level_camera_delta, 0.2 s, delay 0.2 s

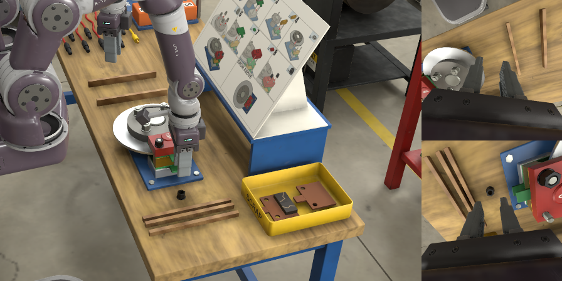R -10 978 1235, 0 100 1, -24 -1 97, 30. L -197 880 1553, 0 100 0, 16 0 99, 31. Base. Camera 1070, 3 59 81, 100 -6 0

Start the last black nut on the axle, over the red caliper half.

R502515498500485499500 L499500500 B500500500
